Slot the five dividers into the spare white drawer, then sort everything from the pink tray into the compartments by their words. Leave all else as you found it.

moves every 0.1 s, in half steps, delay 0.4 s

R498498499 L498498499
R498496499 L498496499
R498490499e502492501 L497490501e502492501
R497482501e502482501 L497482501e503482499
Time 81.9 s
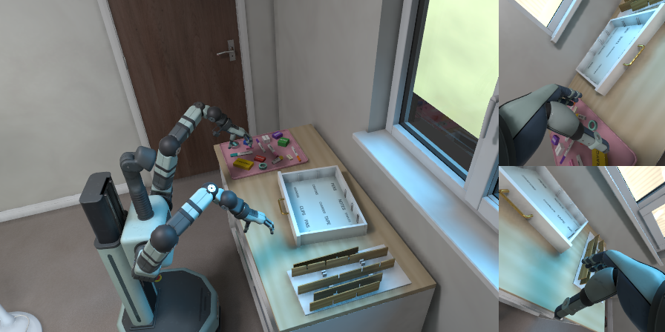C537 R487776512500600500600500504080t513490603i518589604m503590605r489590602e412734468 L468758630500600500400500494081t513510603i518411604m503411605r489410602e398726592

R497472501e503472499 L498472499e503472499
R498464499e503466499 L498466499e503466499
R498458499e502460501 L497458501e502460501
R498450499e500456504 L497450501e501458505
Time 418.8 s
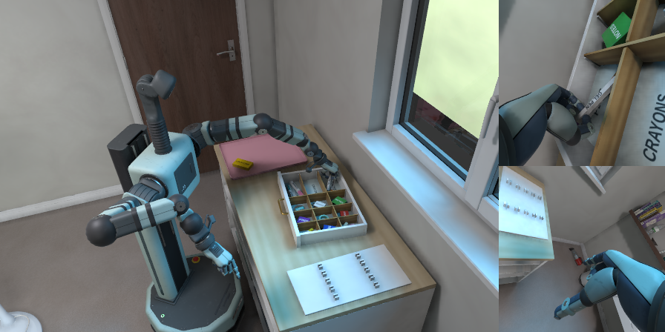C537 R461756450500600500582500442061t513489603i512590604m505537562r492534555e380696444 L574809620502598518404497527003t515474590i515452592m506463556r492465549e496718608

hold
Lt500501500i500499500
Lt500501500i500499500
Lt500503500i500497500
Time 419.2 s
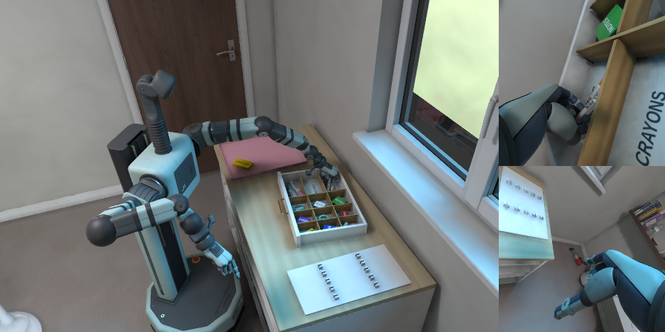C537 R461756450500600500582500442061t513489603i512590604m505537562r492534555e380696444 L574813620502598518404497527004t515474591i515452592m506463556r492465549e497720608

hold
Li499496500m500500502r500501502
L498494499t500499500m500500504r500501504
L498482499t500498500m500500505r500501505
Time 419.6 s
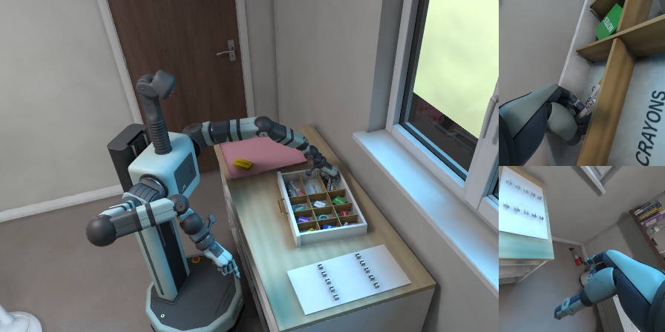C537 R461756450500600500582500442061t513489603i512590604m505537562r492534555e380696444 L574813620502598518404497527006t515475591i515450592m506463556r492465549e497720608

L499464502
L497446501m500500503r500500503
L498430499i500500499
L497422501
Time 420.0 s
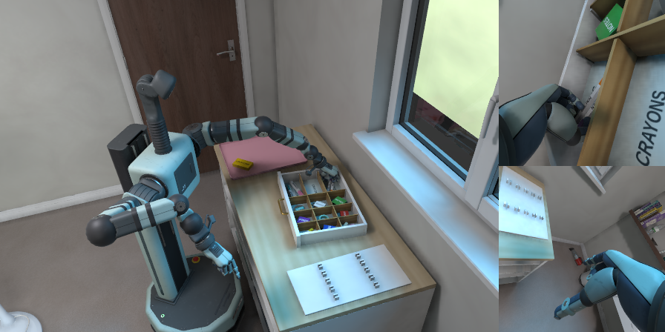C537 R462756450500600500582500442061t513489603i512590604m505537562r492534555e380696444 L574812620502598518404497527010t515477591i515446592m506463559r492466552e496719608

L497426501
L497444501
L499464502
hold
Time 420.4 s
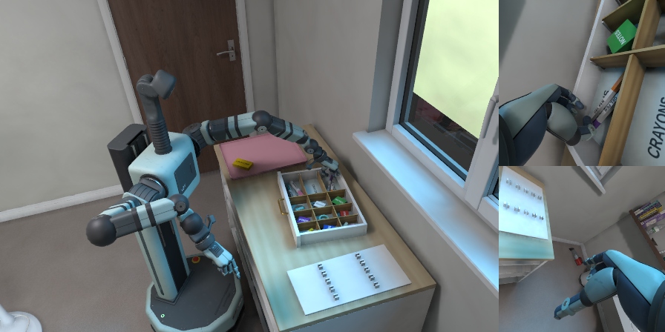C537 R461756450500600500582500442061t513489603i512590604m505537562r492534555e380696444 L574799620503598518404498527009t515476591i515446592m506463562r492466555e494708607

hold
hold
hold
L497498501i500499501
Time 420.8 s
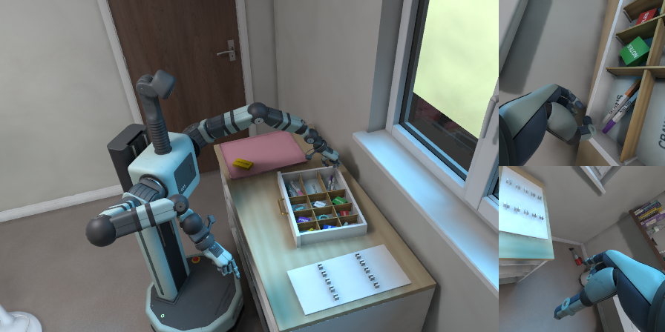C537 R461756450500600500582500442061t513489603i512590604m505537562r492534555e380696444 L574789620503598518404498527009t515476591i515446591m506463562r492466555e492702607

Lt500508507i499488505m499498508r500500503
Lt500526513i499468507m498483527r499497517
Lt499545505i501457502m498451534r497469540
Lt498545495i504460495m499431521r497436534
Lt497532488i504474492m500444505r498432518
Lt499516489i503486493r501453497
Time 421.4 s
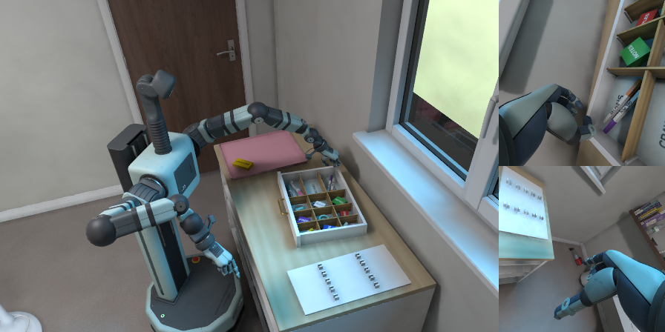C537 R461756450500600500582500442061t513489603i512590604m505537562r492534555e380696444 L574789620502598518404497527015t515479594i514440595m505463566r492466557e492702607

Lt500506494m500487494
Lt501503497r501488493
L496498502500498500500t500497502i500502502m500502502r500499502
L492498505500492500500t500496504i500504504
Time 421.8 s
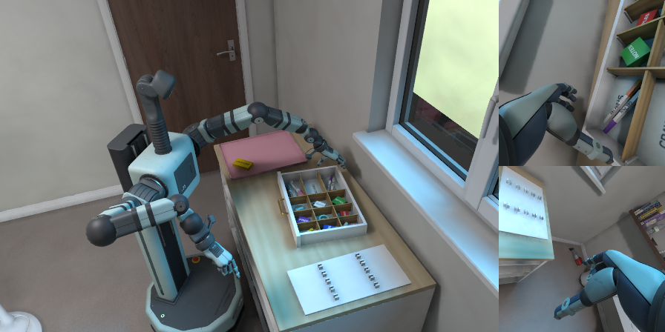C537 R461756450500600500582500442061t513489603i512590604m505537562r492534555e380696444 L574789620502598518404497527081t512527594i517394592m504398595r489405596e492702607

L485498510501486498500m500505504r500504504
L476498516499478497500t500497503i500505504m500503503r500503502
L469498521498470499500t500498502m500502502
L468498523498466499500t500498501r500501500
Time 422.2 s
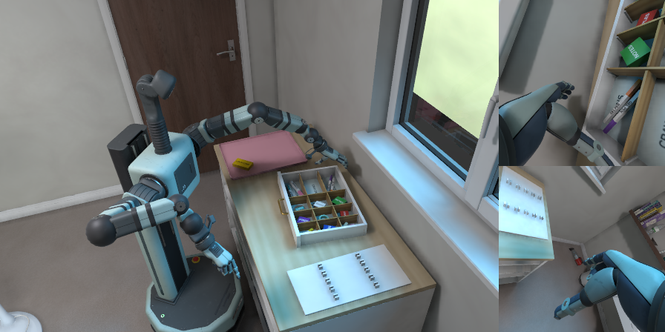C537 R461756450500600500582500442061t513489603i512590604m505537562r492534555e380696444 L574789621502598518403497526081t513530591i518392591m504392593r490393591e492701607

L467500524498464499500t500500499i500502501e492488479
L465498523498464499500i500501500e492488479
L465498523498464499500e493488484
L467498524498464499500t500497502i500502501m500501500e494490487
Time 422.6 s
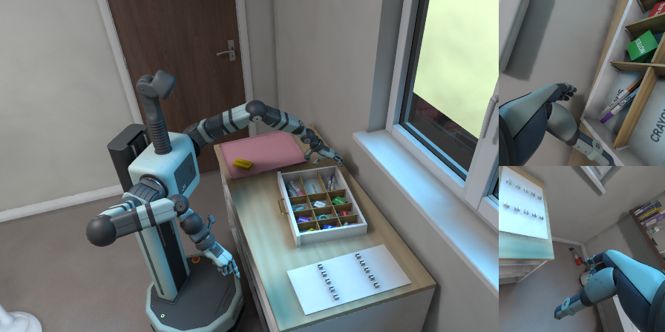C537 R461756450500600500582500442061t513489603i512590604m505537562r492534555e380696444 L568789624500598517400499507081t513525595i518397595m504396596r490397594e490697604

L467500524498466499500
L465500523498466499500t500497502
L465498523498464499500t500498501
L466498526498464499500m500501501
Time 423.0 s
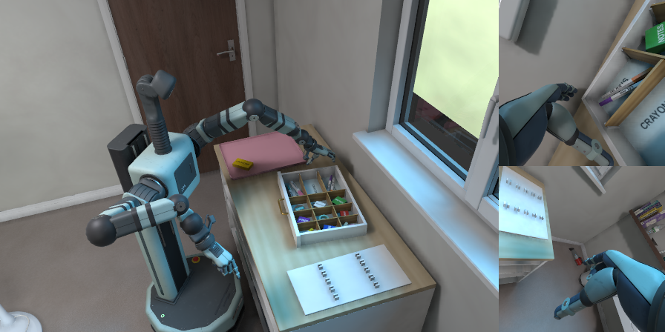C537 R461756450500600500582500442061t513489603i512590604m505537562r492534555e380696444 L561788629497599515402500479081t513526594i517398596m504397597r490397594e488694600

L464500525498464499500
L462500524498466499500
L462498524498466499500
L461498523498464499500
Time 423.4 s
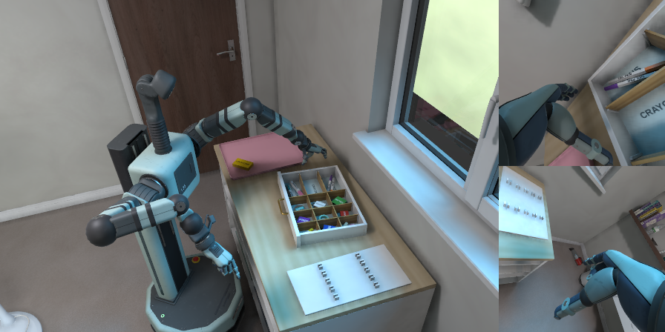C537 R461756450500600500582500442061t513489603i512590604m505537562r492534555e380696444 L554788634494599512411500454081t513522596i517400597m504397597r490397594e486691599

L461500523498464499500
L458500524498466499500
L456498523498466499500
L456498523501464498500
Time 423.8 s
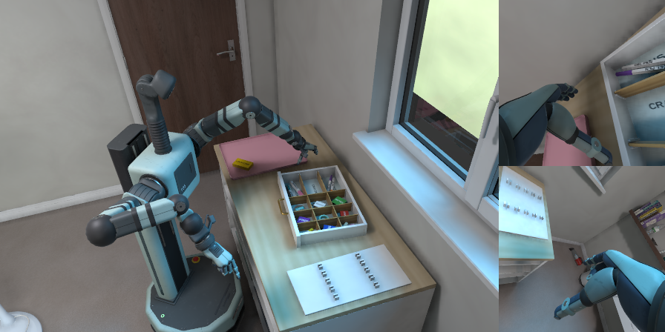C537 R461756450500600500582500442061t513489603i512590604m505537562r492534555e380696444 L546788639492599509427500432081t513522596i517400597m504398598r490397594e485689598

L453500523501464498500
L452500522498466499500
L452500522498464499500
L452498522501464498500
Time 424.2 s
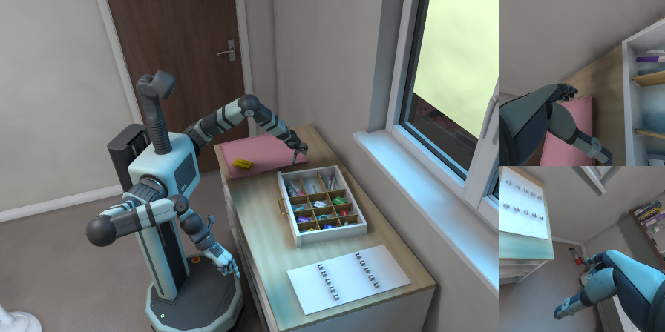C537 R461756450500600500582500442061t513489603i512590604m505537562r492534555e380696444 L536788644491599506448500414081t513522596i517400597m504398598r490397594e484688599

L449498523501466498500
L447498522499466497500
L447498522499464497500
L444500523501464498500
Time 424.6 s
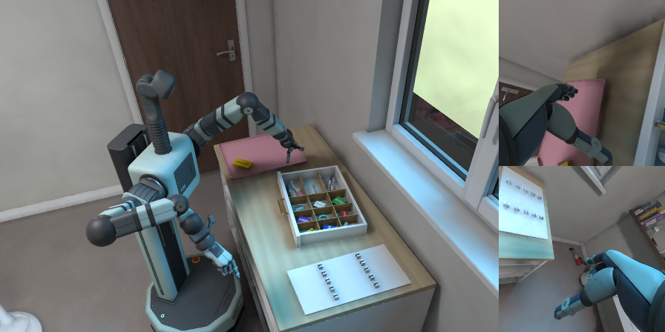C537 R461756450500600500582500442061t513489603i512590604m505537562r492534555e380696444 L526788649491600503474501404081t513522596i517400597m504398598r490397594e483686601

L443500522501464498500
L443498522501464498500
L441498521501466498500
L439500520501466498500
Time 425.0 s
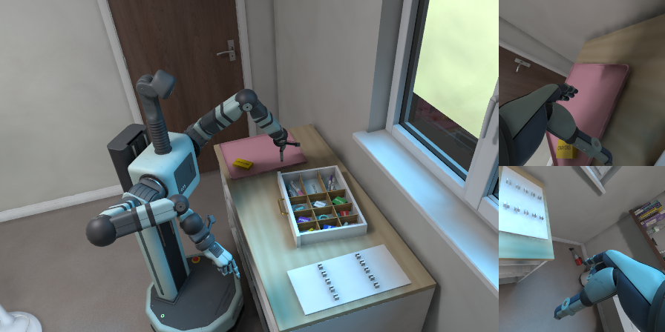C537 R461756450500600500582500442061t513489603i512590604m505537562r492534555e380696444 L515788653493600501501501400081t513522596i517400597m504398598r490397594e482684605

L438500521501464498500
L438500521501464498500e494494522
L439498520501466498500
L438498519501466498500
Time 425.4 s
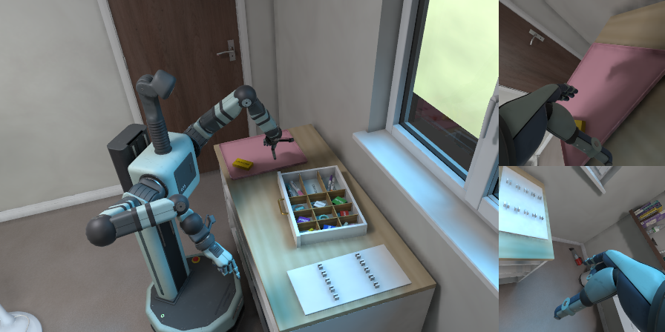C537 R461756450500600500582500442061t513489603i512590604m505537562r492534555e380696444 L502788657495600500528501404081t513522596i517400597m504398598r490397594e481682610

L439498520501464498500
L438500521501464498500
L438500521501466498500
L438498521502466497500
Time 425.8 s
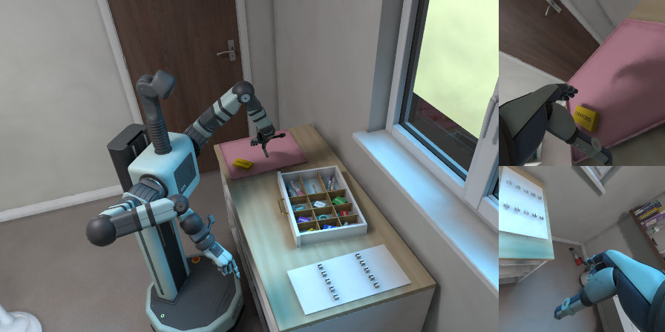C537 R461756450500600500582500442061t513489603i512590604m505537562r492534555e380696444 L488788662496600500552502415081t513522596i517400597m504398598r490397594e479680616

L440504518502466497500
L446520517501468498500
L457532514500474500500
L476536509500486500500
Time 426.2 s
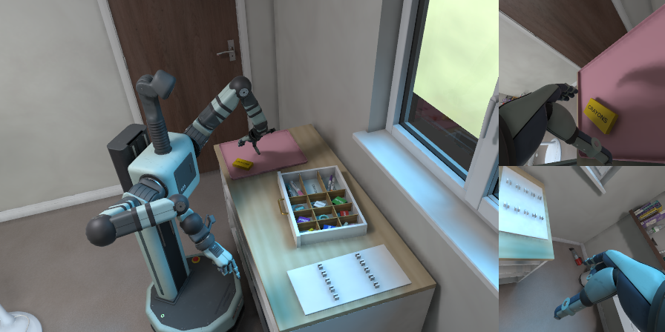C537 R461756450500600500582500442061t513489603i512590604m505537562r492534555e380696444 L475788666498600500573501432081t513522596i517400597m504398598r490397594e475678625

L491530504
hold
hold
hold
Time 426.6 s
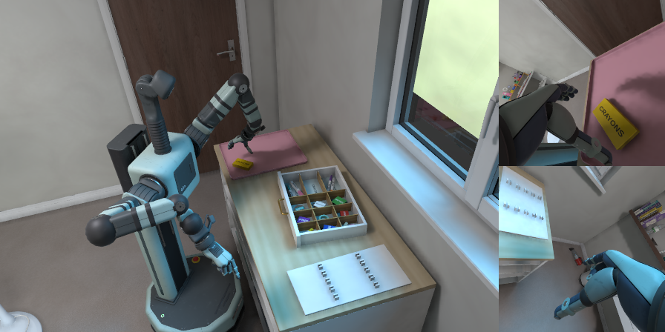C537 R461756450500600500582500442061t513489603i512590604m505537562r492534555e380696444 L465793669499600500586501450081t513522596i517400597m504398598r490397594e476682633

hold
hold
hold
hold
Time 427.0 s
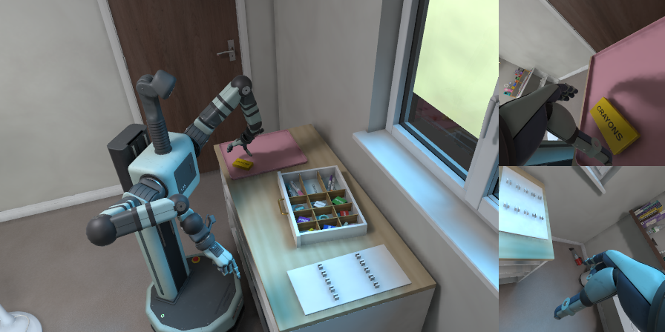C537 R462756450500600500582500442061t513489603i512590604m505537562r492534555e380696444 L464796669499600500587501450081t513522596i517400597m504398598r490397594e477683634

hold
L500500500
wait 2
L500514500
L502530501499500497500t500497502i500502501m500501500
L503544502t500495503i500503502
L503552502t500504498i500498500m500500501r500501501
